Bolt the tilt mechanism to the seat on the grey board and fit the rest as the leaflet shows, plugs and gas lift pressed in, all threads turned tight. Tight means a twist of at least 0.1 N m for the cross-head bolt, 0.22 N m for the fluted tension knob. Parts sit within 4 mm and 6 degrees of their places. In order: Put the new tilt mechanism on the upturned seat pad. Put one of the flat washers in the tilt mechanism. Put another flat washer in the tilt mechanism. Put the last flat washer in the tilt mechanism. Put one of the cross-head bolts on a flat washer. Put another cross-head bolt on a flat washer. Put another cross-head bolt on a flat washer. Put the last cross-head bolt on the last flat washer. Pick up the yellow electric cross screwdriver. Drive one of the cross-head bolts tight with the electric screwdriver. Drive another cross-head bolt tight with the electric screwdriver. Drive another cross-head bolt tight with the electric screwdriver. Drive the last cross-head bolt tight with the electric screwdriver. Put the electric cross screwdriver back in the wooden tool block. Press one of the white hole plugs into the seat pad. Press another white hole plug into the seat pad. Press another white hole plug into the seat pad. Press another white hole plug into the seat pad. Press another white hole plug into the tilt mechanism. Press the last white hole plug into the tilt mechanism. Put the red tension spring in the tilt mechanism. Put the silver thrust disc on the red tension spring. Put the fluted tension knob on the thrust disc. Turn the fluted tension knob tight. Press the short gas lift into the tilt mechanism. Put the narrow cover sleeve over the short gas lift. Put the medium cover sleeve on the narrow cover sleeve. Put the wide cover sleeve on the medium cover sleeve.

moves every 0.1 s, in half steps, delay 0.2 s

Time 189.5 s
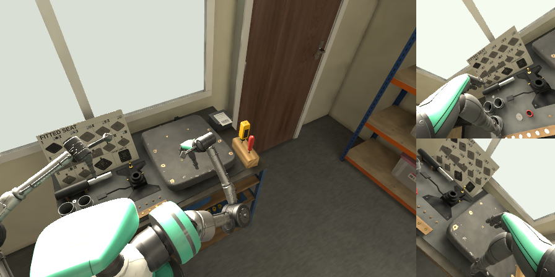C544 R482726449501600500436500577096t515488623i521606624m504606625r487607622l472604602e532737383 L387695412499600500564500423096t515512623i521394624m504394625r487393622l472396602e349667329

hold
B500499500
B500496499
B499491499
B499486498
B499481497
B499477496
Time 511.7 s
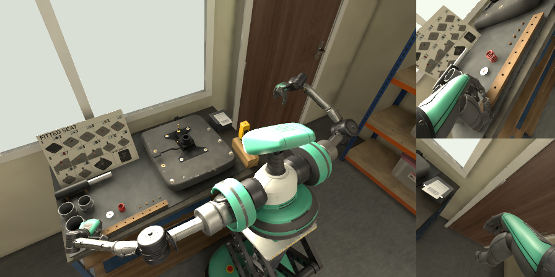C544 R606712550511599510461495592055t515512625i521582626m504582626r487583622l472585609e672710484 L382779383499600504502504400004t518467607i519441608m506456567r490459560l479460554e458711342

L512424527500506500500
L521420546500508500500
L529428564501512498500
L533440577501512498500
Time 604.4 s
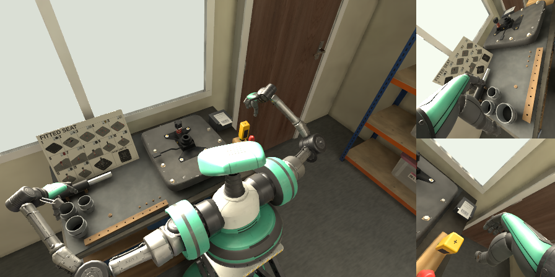C544 R564712526510599510461495592055t515512625i521582626m504582626r487583622l472585609e627714462 L365722388498600500483500401096t515512623i521394624m504394625r487393621l472396602e417706316

L491492525500496500500t500496501i500503501m500502500r500502500
L478486552500490500500t500488501i500511501m500507500r500508500l500504503
L466494575500480500500t500484501i500515501m500512500r500513500l500508505
L458508589500474500500t500492501i500512500m500513500r500513500
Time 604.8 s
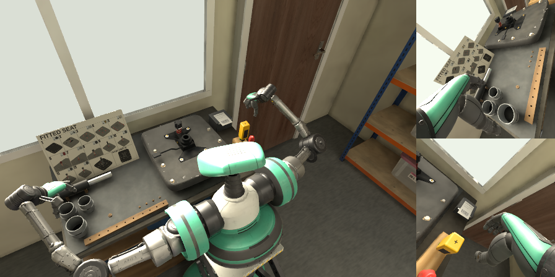C544 R564712525510599510461495592055t515512625i521582626m504582626r487583622l472585609e627714461 L362721393499600500486500401095t515508624i521399625m504396625r487396621l472397603e413708321

L456524592500472500500t500494500i500504500m500505500r500506500l500507503
L457534591502470501500i500502500m500505500r500504500l500504502
L459546587502470501500t500492500i500503500m500501500l500503501
L462554582501472503500t500499500i500501500m500502500
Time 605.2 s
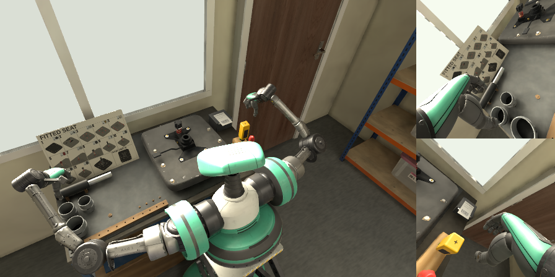C544 R564712526511599510461495592055t515512625i521582626m504582626r487583622l472585609e627714462 L353725412500600500507500400073t515496624i521410625m504407625r487408621l473408608e408713337

L463564576499472502500m500502500
L465574572499470502500e497512544
L469582565501470503500e498516538
L471584557501470503500
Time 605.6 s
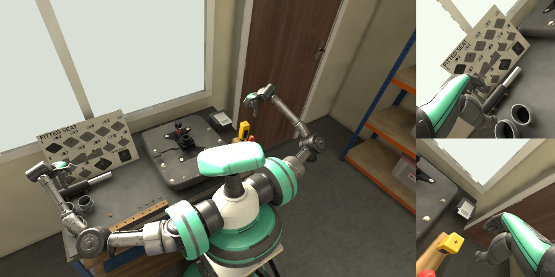C544 R564712526511599510461495592055t515512625i521582626m504582626r487583622l472585609e627714462 L346738429500600499528499404069t515495624i521411625m504410625r487410621l473409608e406716350

L475590550502470501500
L479592543502474501500
L484578533501482503500
L489558519501490503500
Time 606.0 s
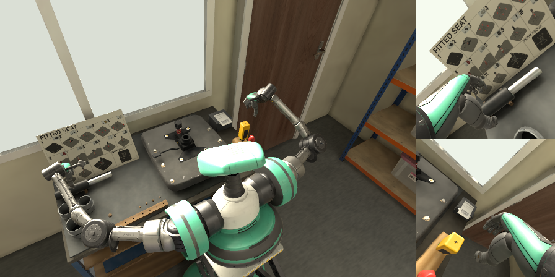C544 R564712526511599510461495592055t515512625i521582626m504582626r487583622l472585609e627714462 L340757441500600500547500412069t515495624i521411625m504411625r487410621l473409608e407722358

L493530508
L499510502500498500500
hold
hold
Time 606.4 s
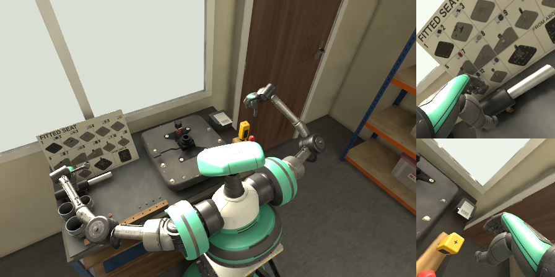C544 R564712526511599510461495592055t515512625i521582626m504582626r487583622l472585609e627714462 L339765444499600500551500414069t515495624i521411625m504411625r487410621l473409608e407724361

L499516497t500499500i500502500m500502500r500502500l500501501
L501532498t500494500
L501542498t500499500r500502500
L500542500t500492500i500504500m500502500r500506500l500506500
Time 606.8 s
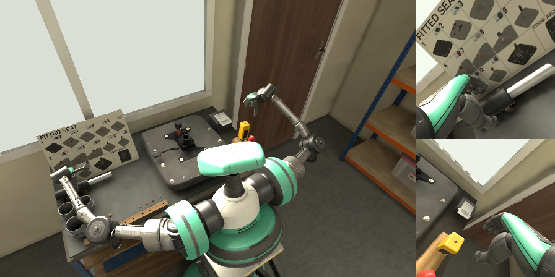C544 R564712526510599510461495592055t515512625i521582626m504582626r487583622l472585609e627714462 L339768443499600500551500414067t515494624i521412625m504412625r487411621l472410609e408725361

L500532500t500498500i500502500m500502500r500503500l500501500
L500520500t500495500i500505500m500505500r500505500l500503500
L500508500t500496500i500505500m500505500r500505500l500504500
Lm500505500l500504500
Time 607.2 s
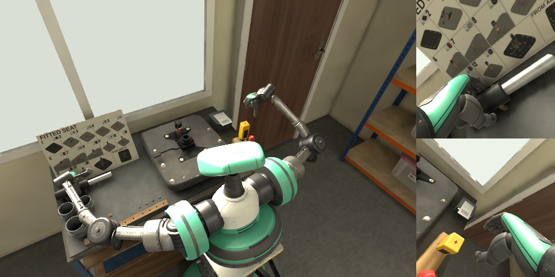C544 R564712526511599510461495592055t515512625i521582626m504582626r487583622l472585609e627714462 L339776443499600500551500414059t515489624i521415625m504415625r487415621l473413609e408728361

Lt500496500i500505500m500505500r500505500l500503500
Lt500496500i500505500m500505500r500505500l500503500
Li500505500m500505500r500505500l500504500
Lt500496500i500502500m500505500r501500500
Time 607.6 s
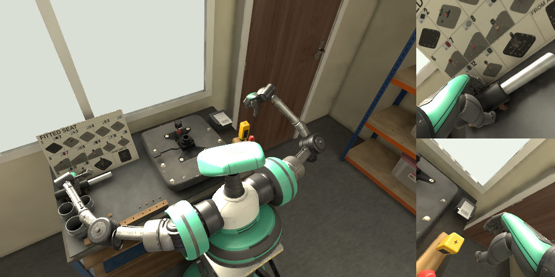C544 R564712526511599510461495592055t515512625i521582626m504582626r487583622l472585609e627714462 L339776443499600500551500414047t515484624i521422626m504422625r487422621l473419610e408728361

Lt500491499i500505500m500502500r500501500l500505500
Lt502472493i499515497m500506498r500503500
Lt504456483i499524493m500512496r500506499
Lt505453480i499527492m500514496r500508499
L501494498t505453480i500528492m501516496
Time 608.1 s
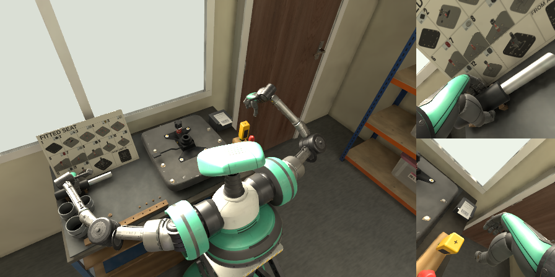C544 R564712526511599510461495592055t515512625i521582626m504582626r487583622l472585609e627714462 L339776443499600500551500414043t515481624i521424626m504423625r487422622l473424610e408728361

L501466498i500529492m501516496l500502500
L504434500501500503500
L517400507502502508500t505453479
L533380514500506516500e492464473
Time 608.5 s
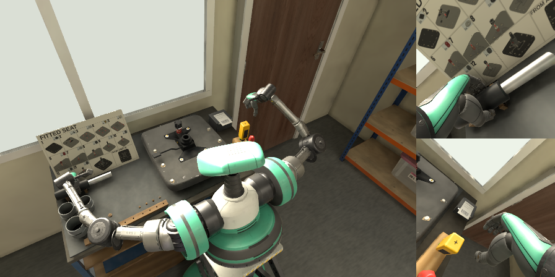C544 R563712526511599510461495592055t515512625i521582626m504582626r487583622l472585609e627714462 L339773443499600499551500414042t516480624i522424625m504424625r487423622l473424610e408726360

L547380519501512523500r501508499l500502500e493466467
L555390524500516530500e497474469
L562402527499516531500e499480477
L569406529499516531500e499482486
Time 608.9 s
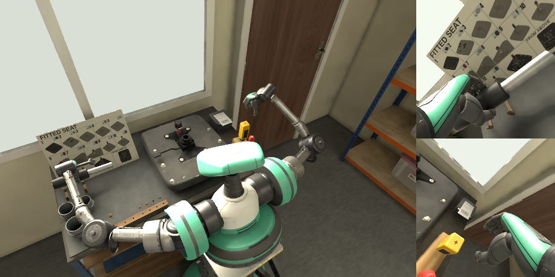C544 R563712526511599510461495592055t515512625i521582626m504582626r487583622l472585609e627714462 L346750446485599500545507411041t518480624i522424626m504424625r487424622l473426610e406720353

L577410531501516532500t501452479l501502500e498486495
L582418534501518532500e499486497
L586424538499518531500
L589432537499516531500
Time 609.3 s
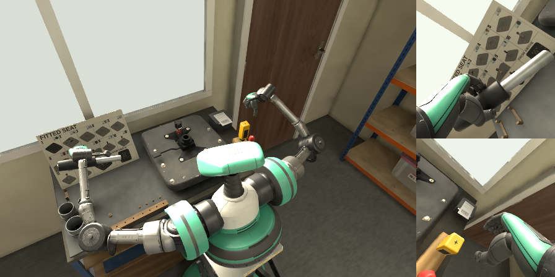C544 R563712526511599510461495592055t515512625i521582626m504582626r487583622l472585609e627714462 L360732453462592503531516406041t518480624i522424626m504425625r488425622l473427610e406717351

L594438540500516530500t500452478r500507498
L594444540499516531500
L598450542501516532500
L599454543501518532500
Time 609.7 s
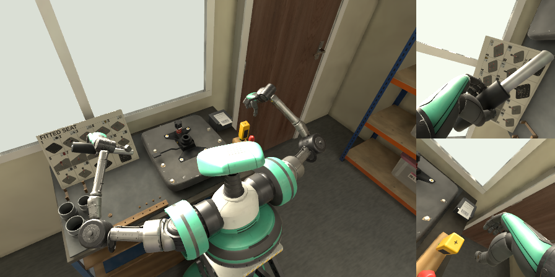C544 R563712526511599510461495592055t515512625i521582626m504582626r487583622l472585609e627714462 L380717463439579509513521403041t518481624i522424626m504425625r488425621l473427610e406715357

L602458542499518531500t499452479e505488549
L602462542499516531500e508486552
L602468542499516531500e511490559
L603474545501516532500e515492563
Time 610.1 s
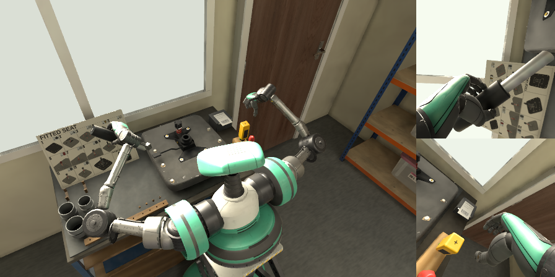C544 R563712526511599510461495592055t515512625i521582626m504582626r487583622l472585609e627714462 L399709472425564517497522402041t518480624i522424626m504425625r488425621l473427610e407714368

L603478545501516532500e519490565
L603478545499516531500t498452479e523488565
L604482543499518531500e528488566
L604486543501518532500e534488567
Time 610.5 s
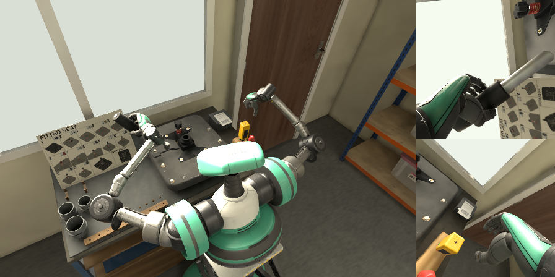C544 R563712526511599510461495592055t515512625i521582626m504582626r487583622l472585609e627714462 L423703483414542527479518404041t518480624i522424626m504425625r488425621l473427610e412712382

L604492543501516532500e537490566
L603494545501516532500e541486563
L603498545499516531500t497452479r501507499e544486561
L601500544499516531500e548488558
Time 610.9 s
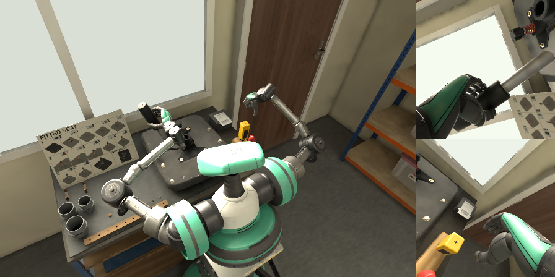C544 R563712526511599510461495592055t515512625i521582626m504582626r487583622l472585609e627714462 L442701492410523537465512407041t518480624i522424626m504425625r488425621l473427610e419709396

L601502544501516528500e553490557
L598506542501514523500e557492554
L581506535501508514500
L559504526499504506500
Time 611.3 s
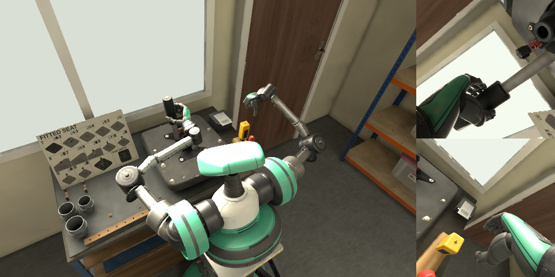C544 R564712526511599510461495592055t515512625i521582626m504582626r487583622l472585609e627714462 L464701503412503547453502412041t517481624i522424626m504425625r488424622l473426610e431707409

L530500512499502502500
hold
hold
hold
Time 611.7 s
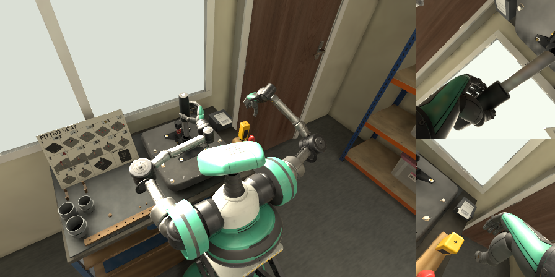C544 R564712526511599510461495592055t515512625i521582626m504582626r487583622l472585609e627714462 L475702508413499549451500413041t517481624i522424626m504425625r488424622l473426610e437707413

L501496498
hold
hold
L502494496
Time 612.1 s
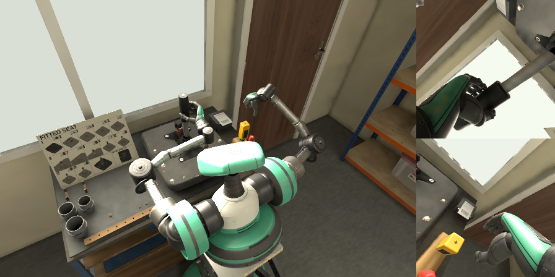C544 R564712526511599510461495592055t515512625i521582626m504582626r487583622l472585609e627714462 L475703508413499549451500413041t517481624i522424626m504425625r488424622l473426610e437707413

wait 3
L501496498
L500498500497500501500t497452479l500501500
L499498502496500503500
L498498504496500503500
L499500502496500503500
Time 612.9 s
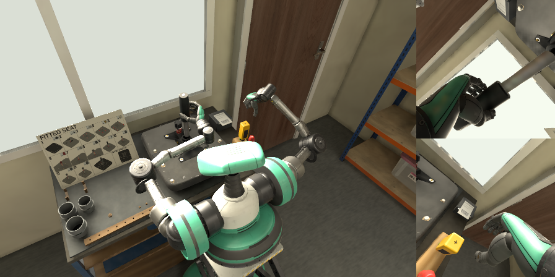C544 R564712526511599510461495592055t515512625i521582626m504582626r487583622l472585609e627714462 L475703508413499549451498413041t516481624i522425626m504424625r488424622l473426610e437707414

L501504498
L501506498
L501508498
L501508498
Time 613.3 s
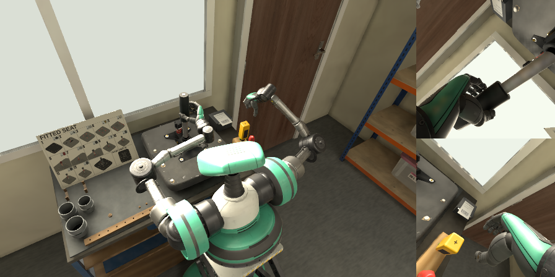C544 R564712526511599510461495592055t515512625i521582626m504582626r487583622l472585609e627714462 L475704509413499549451496413041t516481624i522425626m504424625r488424622l473425610e437707414

L502506496
L502506496
L499508497
L499508497
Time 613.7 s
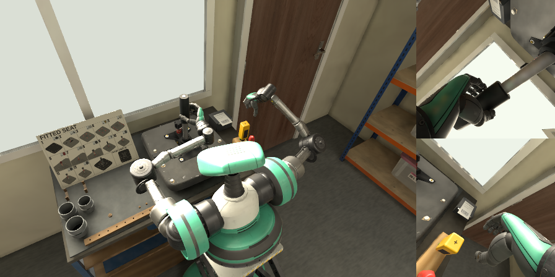C544 R564712526511599510461495592055t515512625i521582626m504582626r487583622l472585609e627714462 L475707509413499549451496413041t516480624i522424626m504424625r488424622l473425610e437709414

L501506498
L501506498
L501506498
L499506497
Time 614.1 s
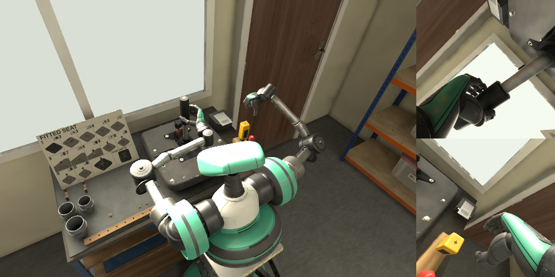C544 R564712526511599510461495592055t515512625i521582626m504582626r487583622l472585609e627714462 L475709509413499549451496413041t516480624i522424626m504424625r488424622l473425610e437710414

L500508496
L502508496
L501508498e500498500
L501506498e500496500
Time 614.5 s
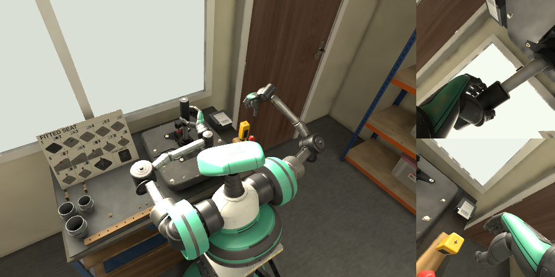C544 R564712526511599510461495592055t515512625i521582626m504582626r487583622l472585609e627714462 L475711509413499549451496413041t516480624i522424626m504424625r488424622l473425610e437711414

L499506497
L499508497
L501508498
L501504498
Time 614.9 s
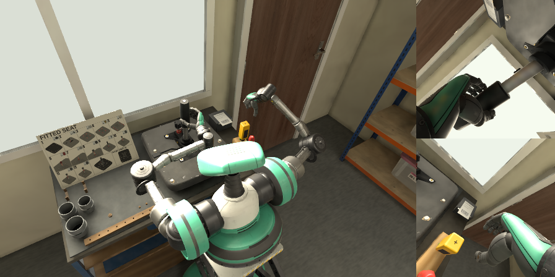C544 R564712526511599510461495592055t515512625i521582626m504582626r487583622l472585609e627714462 L474714509413499549451496413041t516480624i522424626m504424625r488424622l473425610e437711414

L501504498
hold
L500496500
hold
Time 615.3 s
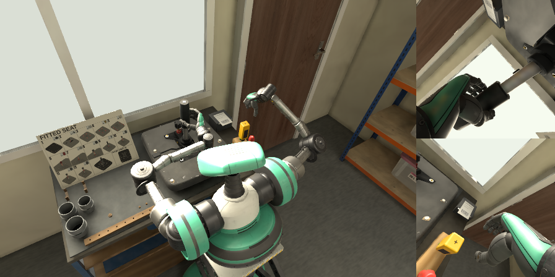C544 R564712526510599510461495592055t515512625i521582626m504582626r487583622l472585609e627714461 L475714509413499549451497413041t515480624i521424626m504424625r488424622l473425610e437712414

hold
hold
hold
hold
L501500498
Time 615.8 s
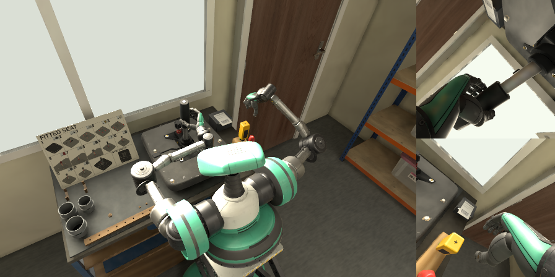C544 R564712526511599510461495592055t515512625i521582626m504582626r487583622l472585609e627714462 L475714509413499549451497413041t515480624i521424626m504424625r488424622l473425610e437712414

L502504496
L502510496
L501514498
L498518499
L498522499496500500500
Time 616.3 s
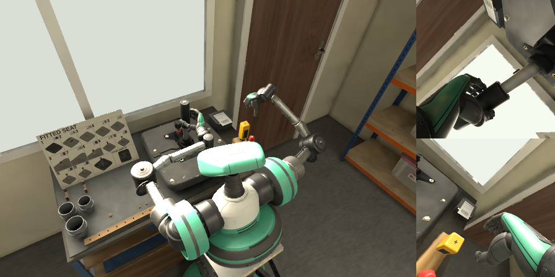C544 R564712525510599510461495592055t515512625i521582626m504582626r487583622l472585609e627714461 L475715508413498549451497413041t514480624i521424626m504424625r488424622l473425610e437712414

L498524499
L503528499t507453479r500507498l500502500
R499500502 L499498502498500499500
L500496500496500500500
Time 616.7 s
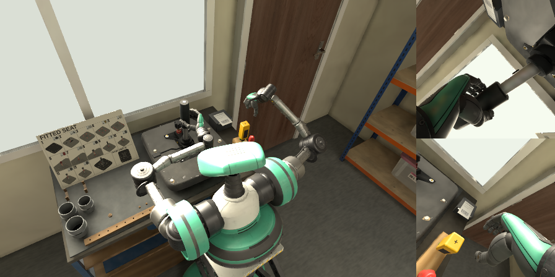C544 R564712525510599510461495592055t515512625i521582626m504582626r487583622l472585609e627714462 L474715509413498549451499413041t512480624i520424626m503424626r487423622l472425610e437713414

R499500502
hold
hold
hold
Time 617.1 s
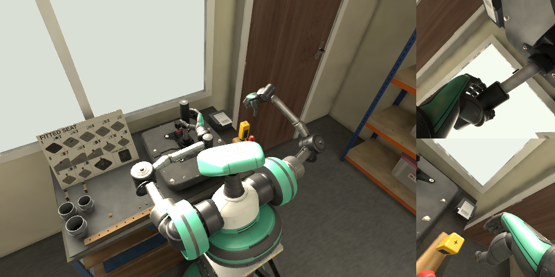C544 R564712526511599510461495592055t515512625i521582626m504582626r487583622l472585609e627714462 L474715509413498549451497413041t515480624i521424626m504424625r487423621l472425610e437713414

L504494497497500501500
L504486497
L504486497
Lt501452478r501506499l500502500
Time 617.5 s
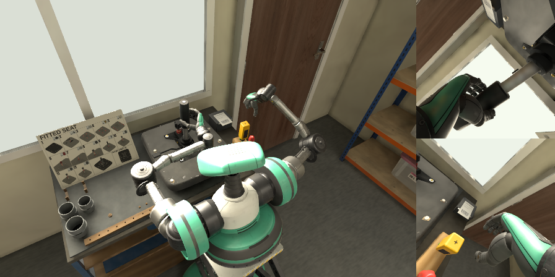C544 R563713526511599510461495592055t515512625i521582626m504582626r487583622l472585609e627714462 L474714509413499549451495413041t517480624i522424626m504424625r487424621l473426610e437712414

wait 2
L505492496503500499500t499474493i499515497m500507498r500503500l500501500
Lt499500500i499500500m500501500r499500500l499500500
Lt500501500i500499500m500499500r499499500l500499500
Lt500501500i500498500m500498500r500498500l500498500
Lt499501500i500498500m500498500r500498500l500497500
